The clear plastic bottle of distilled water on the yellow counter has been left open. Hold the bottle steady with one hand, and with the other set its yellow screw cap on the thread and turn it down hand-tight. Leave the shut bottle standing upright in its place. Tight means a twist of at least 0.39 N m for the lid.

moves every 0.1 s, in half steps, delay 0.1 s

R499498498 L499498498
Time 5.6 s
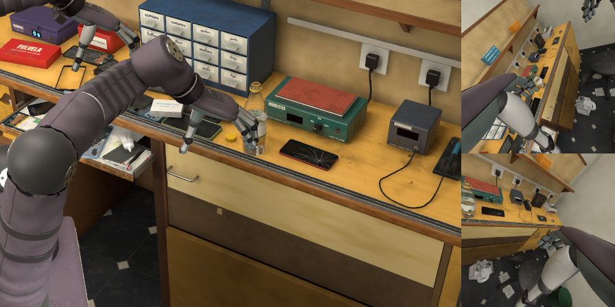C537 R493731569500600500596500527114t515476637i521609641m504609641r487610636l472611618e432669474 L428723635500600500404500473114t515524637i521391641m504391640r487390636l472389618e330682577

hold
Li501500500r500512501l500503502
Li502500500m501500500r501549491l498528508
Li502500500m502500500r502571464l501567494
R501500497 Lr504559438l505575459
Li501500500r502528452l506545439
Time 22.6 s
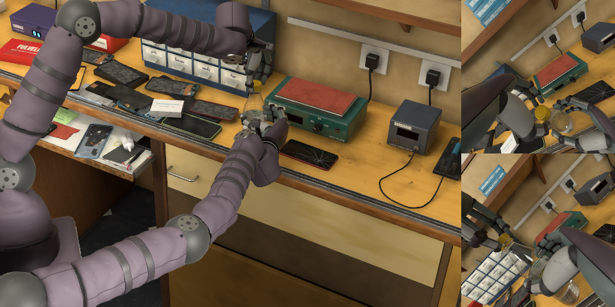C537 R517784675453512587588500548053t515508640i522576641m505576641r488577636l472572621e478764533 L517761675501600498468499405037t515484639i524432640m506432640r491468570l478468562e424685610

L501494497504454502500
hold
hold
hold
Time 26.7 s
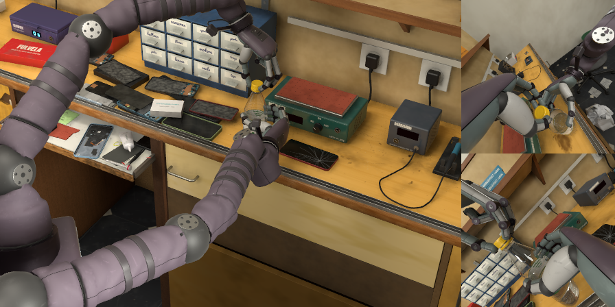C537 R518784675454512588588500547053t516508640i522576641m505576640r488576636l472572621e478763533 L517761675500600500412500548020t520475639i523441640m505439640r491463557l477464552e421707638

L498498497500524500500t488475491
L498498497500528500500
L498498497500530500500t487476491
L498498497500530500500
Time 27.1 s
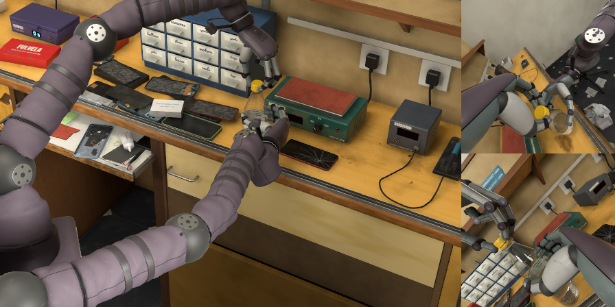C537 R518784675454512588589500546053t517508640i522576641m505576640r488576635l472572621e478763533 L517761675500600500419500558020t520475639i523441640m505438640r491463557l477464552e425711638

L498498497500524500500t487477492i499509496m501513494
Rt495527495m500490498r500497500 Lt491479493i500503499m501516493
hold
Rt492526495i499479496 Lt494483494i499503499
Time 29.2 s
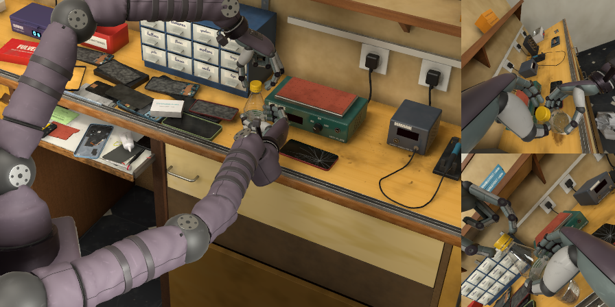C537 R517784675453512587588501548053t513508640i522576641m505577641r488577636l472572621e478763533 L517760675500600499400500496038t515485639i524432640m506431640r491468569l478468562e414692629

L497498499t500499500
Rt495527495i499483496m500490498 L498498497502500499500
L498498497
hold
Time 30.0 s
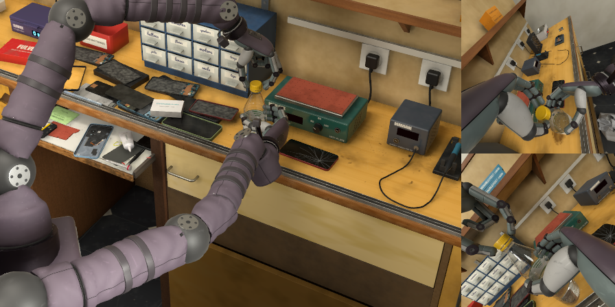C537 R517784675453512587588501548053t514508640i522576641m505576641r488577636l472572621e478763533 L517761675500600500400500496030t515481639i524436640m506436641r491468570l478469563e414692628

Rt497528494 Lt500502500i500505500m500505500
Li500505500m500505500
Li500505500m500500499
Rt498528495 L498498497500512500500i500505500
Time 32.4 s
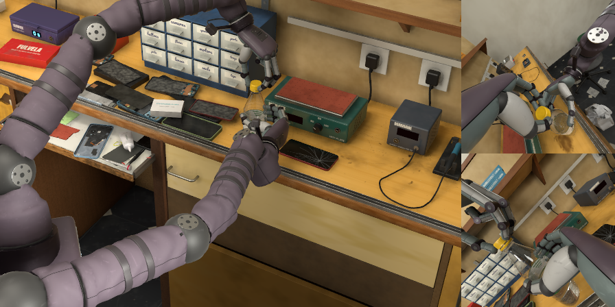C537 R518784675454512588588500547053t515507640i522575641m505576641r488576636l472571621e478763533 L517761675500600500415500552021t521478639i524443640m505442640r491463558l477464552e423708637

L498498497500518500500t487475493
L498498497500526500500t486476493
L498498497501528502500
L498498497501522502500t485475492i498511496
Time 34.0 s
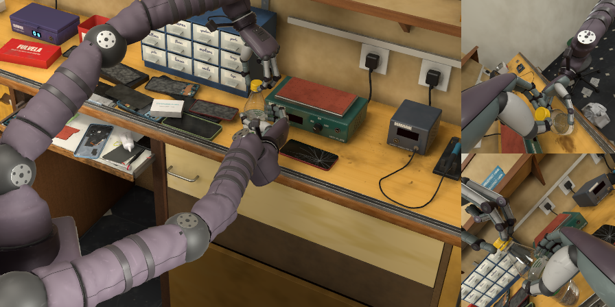C537 R518784674454512588588500547063t516502640i521580641m504580641r487580636l472576621e478763533 L517759675500600500422500563029t520483639i524439640m505437640r491463558l477464552e428713636

R519490458500490500500t499476498i500524499m500521500r500519501l500530500 L473442479t496519500i500480501m501480500r500504508l500502505
R528490443500486500500t499482499m500520500r500519500l501523501 L460432468t497511500m501486500r500504508l500502505
R537488426502482499500t500492500i500511500r500512499 L444430462t498503500r500501507l500501506
R544484415502478499500t500499500i500502500l500504499 L435436455t499498500r500501505l500502505
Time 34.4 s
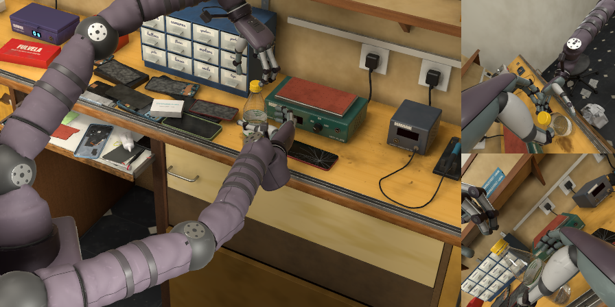C537 R522783667448512584585500553105t515482639i521603640m504601641r487601636l473602622e481766527 L512750671500600500423500563061t516497639i524421641m506420641r491467567l478467558e421704635

R549482407500478500500r500502500 L441450457t499499500l500501504
R549478407500476500500 L452464464l500501502
R540478419500480500500 L470480478
R530482437500484500500
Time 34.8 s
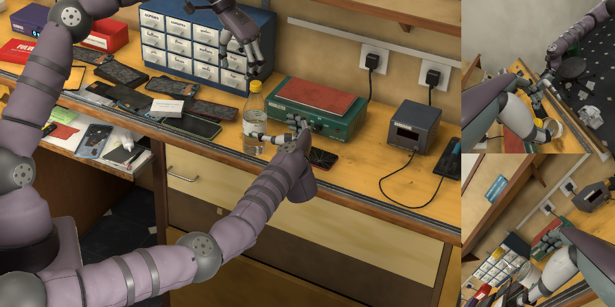C537 R530780652437512577578500563105t515482639i521602640m504602641r487603636l472605621e484766523 L504743665500600500423500563060t515496639i524421641m506420641r491468570l478468562e410694633

R515488463500490500500 L494496494
hold
hold
R495496496
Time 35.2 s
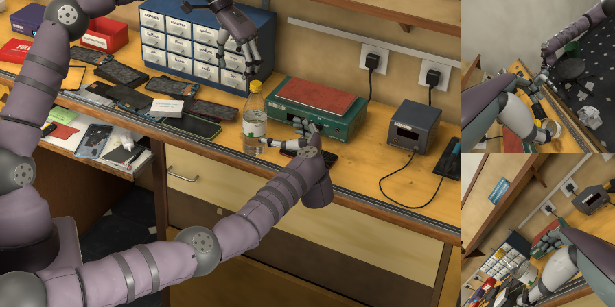C537 R532779647434512574575500566105t515482639i521602640m504602641r487603636l472605621e483764524 L503743664500600500423500563060t515496639i524421641m506420641r491468570l478468562e410694632

hold
hold
hold
hold
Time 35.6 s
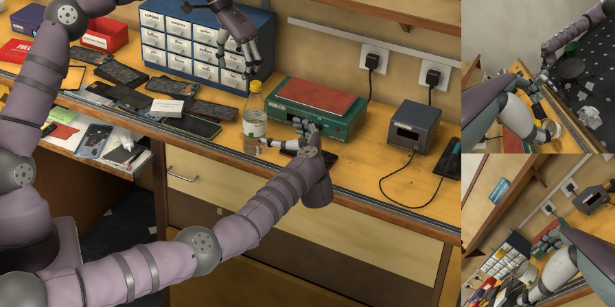C537 R532779647434512574575500566105t515482639i521602640m504602641r487603636l472605621e483764524 L503743664500600500423500563060t515496639i524421641m506420641r491468570l478468562e410694632

hold
hold
hold
hold
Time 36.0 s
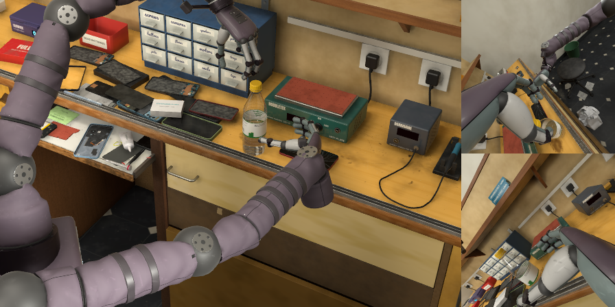C537 R532779647434512574575500566105t515482639i521602640m504602641r487603636l472605621e483764524 L503743664500600500423500563060t515496639i524421641m506420641r491468570l478468562e410694632

hold
hold
hold
hold
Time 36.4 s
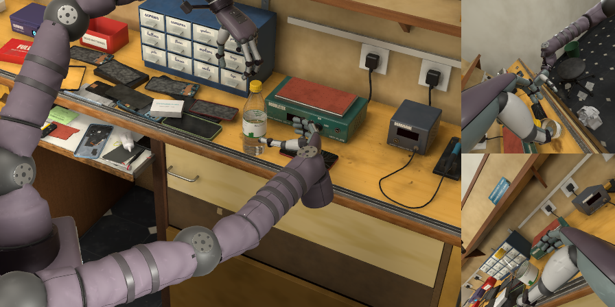C537 R532779647434512574575500566105t515482639i521602640m504602641r487603636l472605621e483764524 L503743664500600500423500563060t515496639i524421641m506420641r491468570l478468562e410694632

done
